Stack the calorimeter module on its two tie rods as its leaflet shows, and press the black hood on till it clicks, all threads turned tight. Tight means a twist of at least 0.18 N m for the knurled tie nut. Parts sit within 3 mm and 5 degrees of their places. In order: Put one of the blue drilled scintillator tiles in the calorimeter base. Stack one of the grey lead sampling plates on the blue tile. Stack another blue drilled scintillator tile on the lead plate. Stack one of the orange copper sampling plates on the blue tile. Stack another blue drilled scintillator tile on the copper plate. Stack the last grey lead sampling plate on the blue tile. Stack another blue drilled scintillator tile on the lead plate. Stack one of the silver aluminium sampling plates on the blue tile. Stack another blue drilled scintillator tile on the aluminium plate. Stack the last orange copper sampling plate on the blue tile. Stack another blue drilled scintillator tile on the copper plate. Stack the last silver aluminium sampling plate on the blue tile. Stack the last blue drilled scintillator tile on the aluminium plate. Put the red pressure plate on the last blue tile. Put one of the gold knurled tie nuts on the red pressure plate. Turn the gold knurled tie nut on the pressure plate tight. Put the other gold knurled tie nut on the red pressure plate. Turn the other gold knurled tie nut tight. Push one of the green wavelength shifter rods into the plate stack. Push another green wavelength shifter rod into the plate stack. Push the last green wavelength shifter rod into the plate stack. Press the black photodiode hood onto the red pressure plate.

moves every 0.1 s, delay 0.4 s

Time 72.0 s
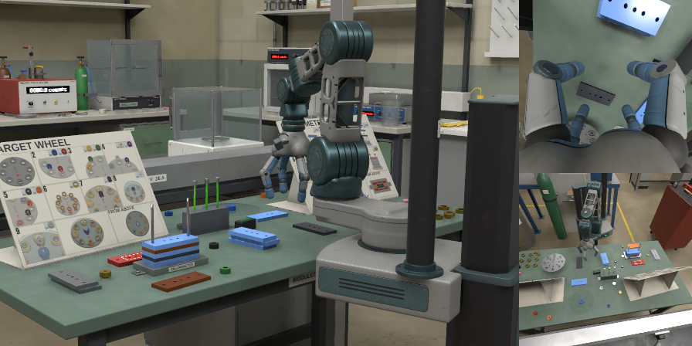C510 R522599729500600499468501595100t500441658i560500657m500560657r441500658e547505670

hold
hold
hold
R500500500
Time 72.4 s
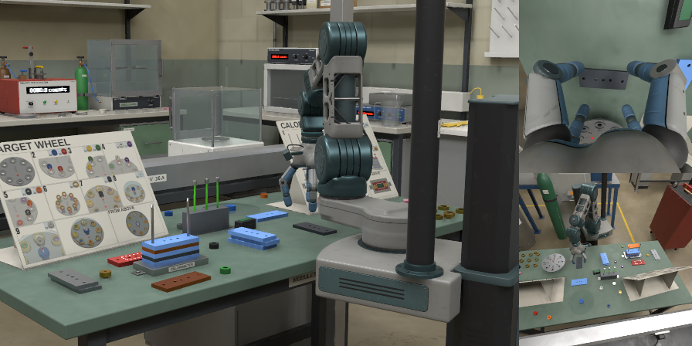C510 R536609744500600499505501600100t500441658i560500657m500560657r441500658e547505684

R500502500t500504500i495500501m500495501r504500500
R503508499t500504499i493500500m500493500r507500499
R505516499i496500500m500496500r504500499
R505524499t500506499i491500499m500491499r509500499
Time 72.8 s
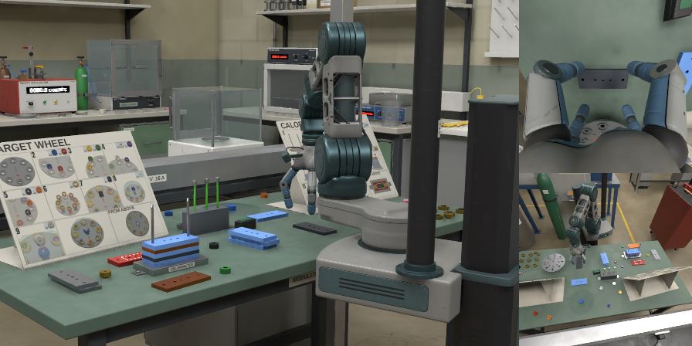C510 R536610744500600500510500600100t500441658i560500657m500560657r441500658e546505685

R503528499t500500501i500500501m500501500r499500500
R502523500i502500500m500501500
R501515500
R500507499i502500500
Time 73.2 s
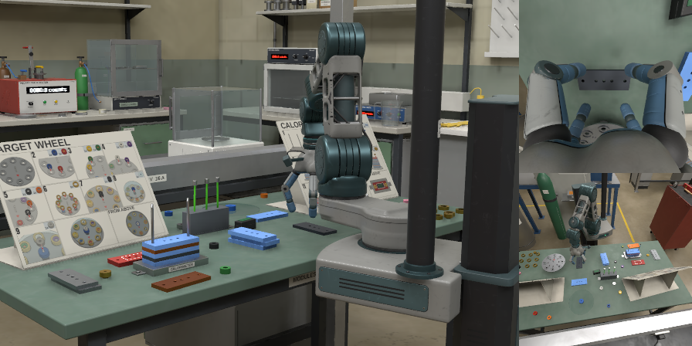C510 R537613744500600500509500600092t500444657i555500657m500555657r445500657e547505687

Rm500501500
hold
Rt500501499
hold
